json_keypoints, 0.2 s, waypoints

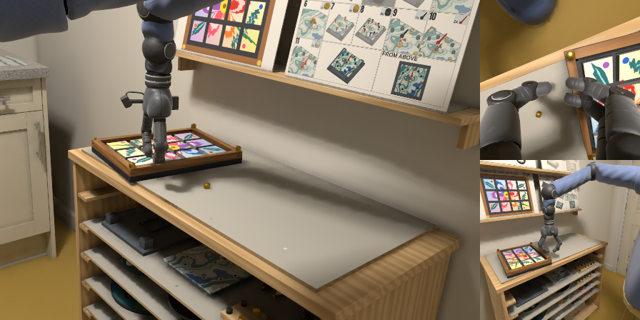R 646 -103 74, -1 1 -100, 63 78 0, 21, tips 0 -26 167, 15 18 160, -15 18 160. Base. Camera -245 -902 493, 80 50 -33, 55 -83 7
{"arm": {"points": [647.2, -104.7, 194.0, 632.6, -119.4, 74.0, 658.6, -87.2, 74.0], "thumb": [0.0, -25.9, 166.9], "index": [15.2, 18.1, 160.1], "middle": [-15.2, 17.9, 160.1]}, "base": [0.0, 0.0, 0.000]}

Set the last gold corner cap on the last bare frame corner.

{"arm": {"points": [669.5, -156.4, 180.5, 657.0, -168.7, 60.4, 680.8, -141.4, 60.6], "thumb": [0.0, -20.7, 159.4], "index": [15.2, 18.3, 160.1], "middle": [-15.2, 18.1, 160.0]}, "base": [-0.2, 0.0, 0.001]}
